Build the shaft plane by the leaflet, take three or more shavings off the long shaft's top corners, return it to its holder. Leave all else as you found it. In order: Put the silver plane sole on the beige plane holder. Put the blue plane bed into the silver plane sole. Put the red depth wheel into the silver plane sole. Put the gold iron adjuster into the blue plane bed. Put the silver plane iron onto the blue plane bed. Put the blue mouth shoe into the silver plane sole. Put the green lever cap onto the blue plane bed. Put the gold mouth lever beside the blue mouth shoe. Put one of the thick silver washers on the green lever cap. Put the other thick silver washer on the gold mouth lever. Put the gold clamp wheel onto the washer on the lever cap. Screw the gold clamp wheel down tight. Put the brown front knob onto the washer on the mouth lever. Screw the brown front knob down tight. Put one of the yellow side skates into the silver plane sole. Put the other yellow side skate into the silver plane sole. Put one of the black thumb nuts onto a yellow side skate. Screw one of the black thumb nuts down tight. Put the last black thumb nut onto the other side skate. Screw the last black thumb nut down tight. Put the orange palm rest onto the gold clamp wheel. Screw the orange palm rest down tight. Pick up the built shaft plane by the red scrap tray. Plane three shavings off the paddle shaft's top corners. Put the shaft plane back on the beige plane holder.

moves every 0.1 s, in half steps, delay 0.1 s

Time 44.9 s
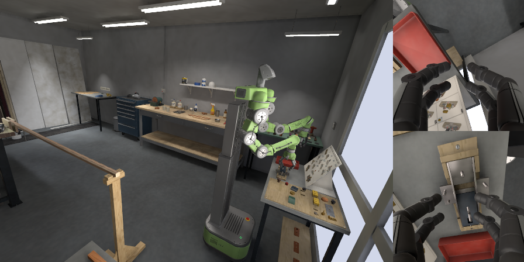C518 R706673572506599510424498566052t518466646i518534647m482534646r482467647e630628548 L772648644499600500589501546026t518521646i518479647m482479647r482521647e699607634

R471514406491528508500
R471514406491528508500
R471514406491526505500
R473514412491524505500
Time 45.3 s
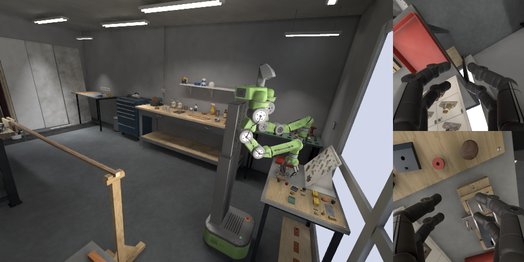C518 R701676551502600504440498580052t518466646i518534647m482534646r482467647e624628544 L772648644499600500589501546026t518521646i518479647m482479647r482521647e699607634

R479520436493518504500
R487526461495512503500
R495518482
hold
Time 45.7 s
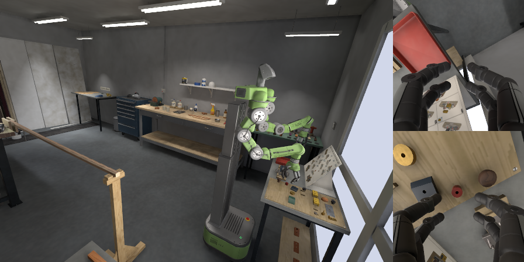C518 R697680539500600500450500587052t518466646i518534647m482534646r482467647e621629542 L772648644500600500589500546026t518521646i518479647m482479647r482521647e699607634

hold
hold
hold
hold
Rt500505500i500494500m500495500r500506500
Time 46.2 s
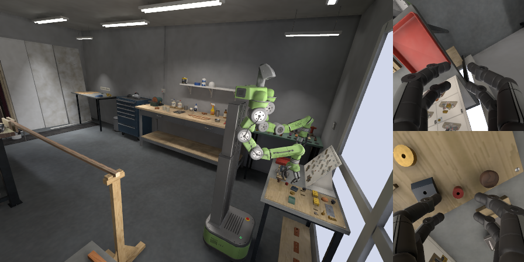C518 R697681539500600500450500586052t518466646i518534647m482534646r482467647e621629542 L772648644500600500589500546026t518521646i518479647m482479647r482521647e699607634

Rt500511500i500489500m500489500r500510500
Rt500504500i500493499m500493499r500507499
Rt500516496i500477493m500477493r500523493
Rt500502500i500497500m500498500r500503500
